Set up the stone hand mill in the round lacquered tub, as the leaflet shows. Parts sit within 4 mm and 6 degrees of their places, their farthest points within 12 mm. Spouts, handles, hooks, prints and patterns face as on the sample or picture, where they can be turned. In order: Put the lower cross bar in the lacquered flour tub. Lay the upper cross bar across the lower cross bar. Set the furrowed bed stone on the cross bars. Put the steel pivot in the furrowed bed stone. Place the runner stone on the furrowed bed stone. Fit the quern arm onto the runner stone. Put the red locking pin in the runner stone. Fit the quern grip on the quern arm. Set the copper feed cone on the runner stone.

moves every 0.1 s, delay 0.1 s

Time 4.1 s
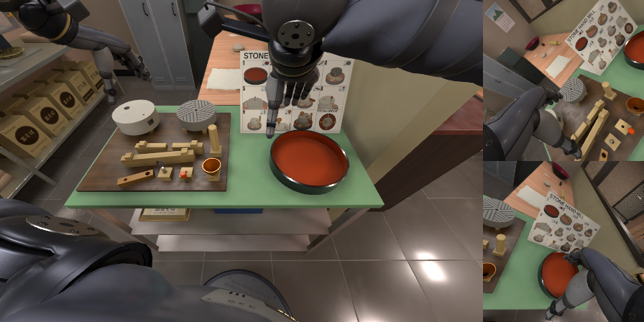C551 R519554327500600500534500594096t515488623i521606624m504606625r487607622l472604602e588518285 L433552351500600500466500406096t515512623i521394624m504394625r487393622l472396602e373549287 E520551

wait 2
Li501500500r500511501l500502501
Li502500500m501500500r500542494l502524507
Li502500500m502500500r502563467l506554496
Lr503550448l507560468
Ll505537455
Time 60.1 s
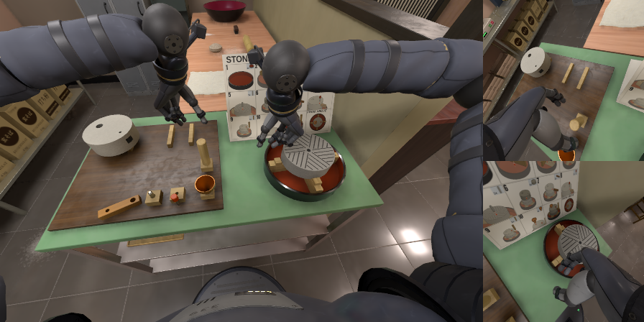C552 R515584334463593491578536551032t515524624i524570626m506570625r490540566l479539560e594530313 L461577349533594492584467458075t515498624i523408626m506408625r490460566l478461559e403528298 E493552

R458500499505472491500 L453498496500500510500
R458500499505472491500 L465498497500500508500
R458501499506472492500 L478499498500501505500e492492490
R458502498508472493500 L490499499e497491494
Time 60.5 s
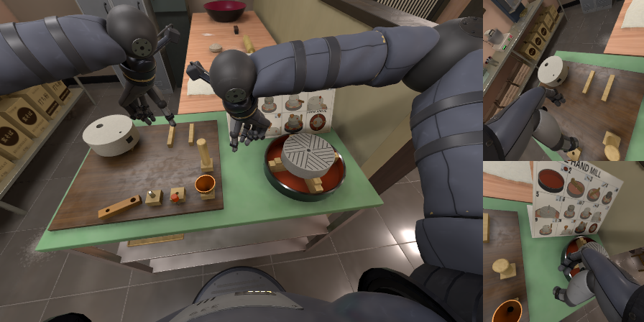C552 R497585333483598486553521582032t515523624i524570626m506570625r490540566l479539560e574526320 L442576347520598491588478457075t515498624i523408626m506408625r490460566l478461559e393527290 E493552

R459501497509472494500 L497499499500500501500
R461501497508473495500
R465502498508476496500
R474502498507482497500
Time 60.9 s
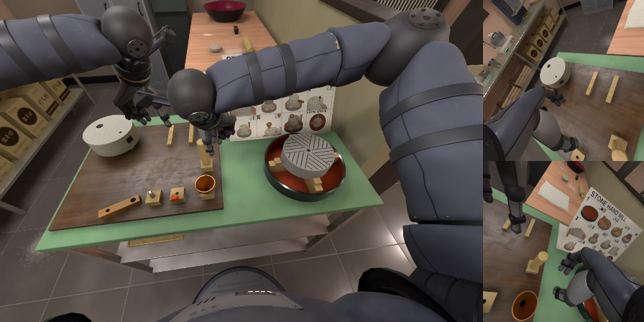C552 R479586332497600494515506599032t515523624i524570626m506570625r490540566l479539560e558524321 L440576347519598491588479457075t515498624i523408626m506408625r490460566l478461559e392525289 E493552

R483501499505488499500
R492500499502494500500
hold
hold
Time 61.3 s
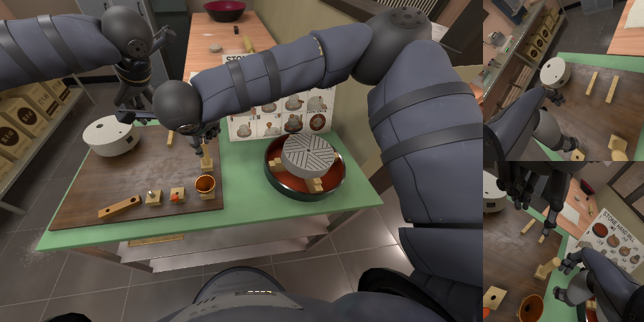C552 R473586332500600500499500600032t515523624i524570626m506570625r490540566l479539560e552524321 L440576347519598491588479457075t515498624i523408626m506408625r490460566l478461559e392525289 E493552

hold
B500500501
B500500509
B500500524
B500500540
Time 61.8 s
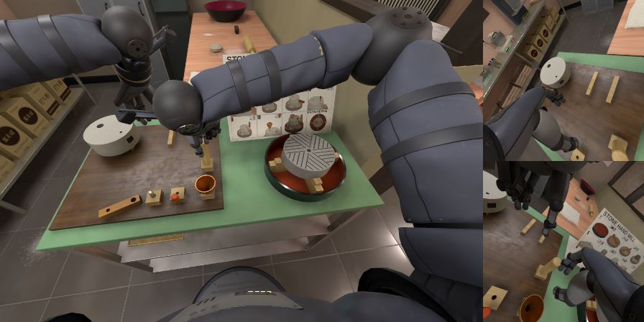C552 R473586332500600500500500600032t515523624i524570626m506570625r490540566l479539560e552524321 L440576347519598491588479457075t515498624i523408626m506408625r490460566l478461559e392525289 E493552

R497499499 L497500499 B500500553
B500500562
L499500499500499500500 B500500567
B500500566
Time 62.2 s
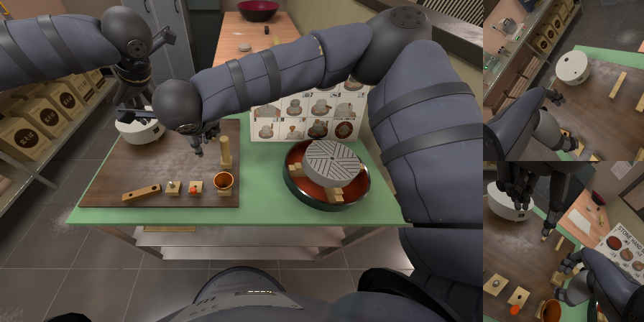C552 R473586332500600500500500600032t515523624i524570626m506570625r490540566l479539560e552524321 L440576347519598491588479457075t515498624i523408626m506408625r490460566l478461559e392525288 E493552

B500500561
B500500553
B500500541
R501500500 B500500525
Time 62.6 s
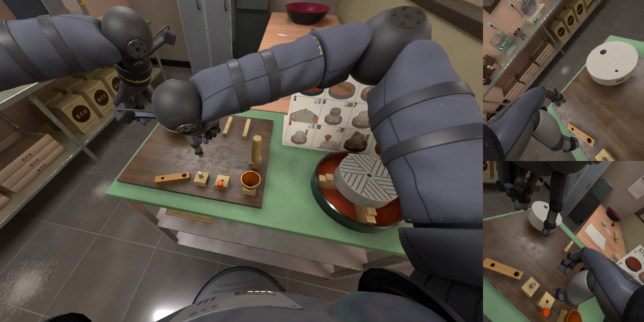C552 R473586332500600500500500600032t515523624i524570626m506570625r490540566l479539560e552523321 L440576347519598491588479458075t515498624i523408626m506408625r490460566l478461559e392525289 E493552

L502499501
R503500501 L503499501500501500500
hold
hold
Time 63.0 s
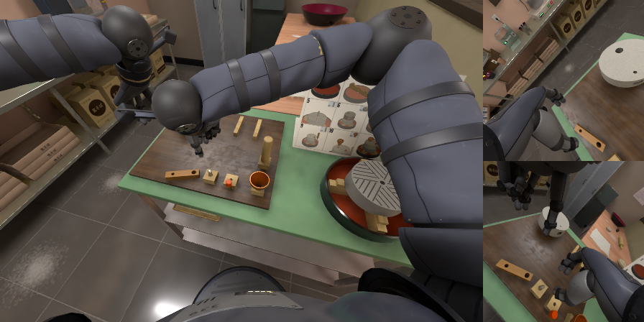C552 R473586332500600500500500600032t515523624i524570626m506570625r490540566l479539560e552523321 L440576347519598491588479457075t515498624i523408626m506408625r490460566l478461559e392525289 E493552

hold
hold
hold
hold
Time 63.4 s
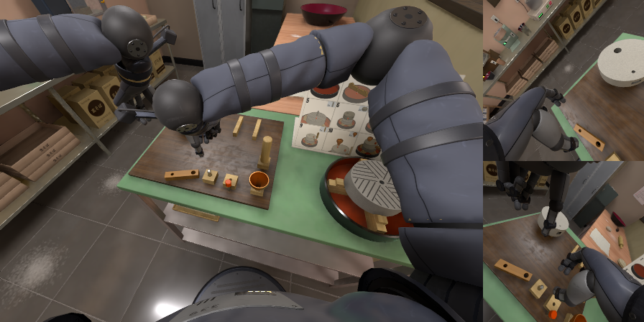C552 R473586332500600500500500600032t515523624i524570626m506570625r490540566l479539560e552524321 L440576347519598491588479457075t515498624i523408626m506408625r490460566l478461559e392525289 E493552

hold
hold
hold
R500507500
R501515500
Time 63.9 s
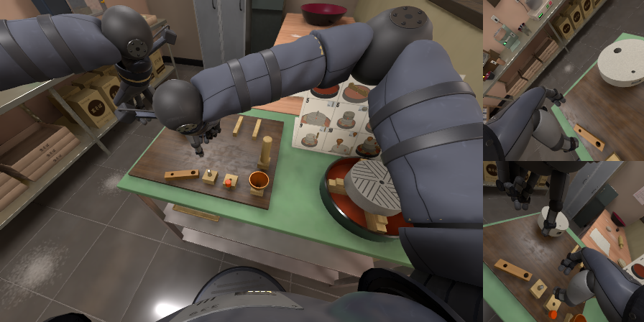C552 R473586332500600500500500600032t515523624i524570626m506570625r490540566l479539560e552524321 L440576347519598491588479457075t515498624i523408626m506408625r490460566l478461559e392525289 E493552

R501526500
R500534500
R500539500
R501540500
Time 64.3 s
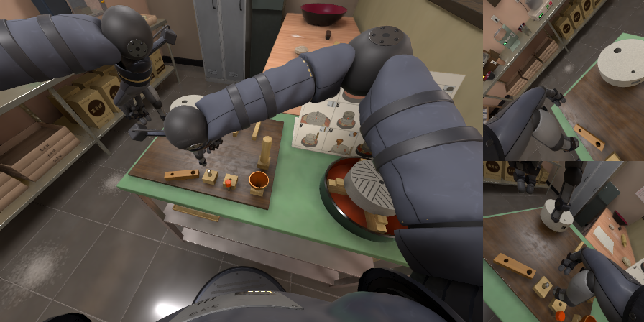C552 R473599332500600500500500600032t515523624i524570626m506570625r490540566l479539560e551529323 L440576347519598491588479457075t515498624i523408626m506408625r490460566l478461559e392525289 E493552

R501534500
R501527500t500504500i500495500m500496500
R500521499t500505500
R500515499t500505500i500494500m500495500
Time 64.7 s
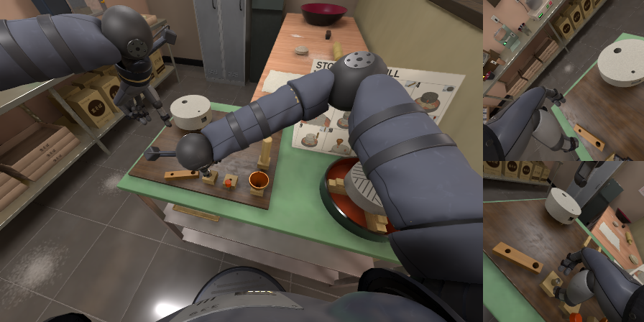C552 R473612332500600500500500600030t515524624i524569626m506569625r490540566l479539560e548538324 L440576347519598491588479457075t515498624i523408626m506408625r490460566l478461559e392525289 E493552

R500508500t500504500i500494500m500495500
Rt500504500i500494500m500495500
Rt500504500i500494500m500495500
Rt500504500i500494500m500495500
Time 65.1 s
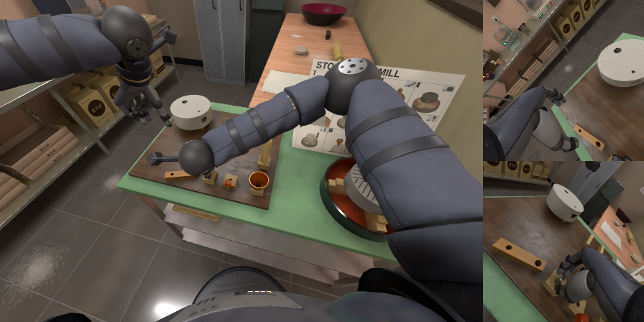C552 R473616332500600500500500600015t516531624i524560626m506562625r490540566l479539560e548540324 L440576347519598491588479457075t515498624i523408626m506408625r490460566l478461559e392525289 E493552

Rt499504500i500494500m500495500
Rt499504500i500494500m500495500
Rt500505500i500494499m500495500
Rt500501500i499498499m500499500
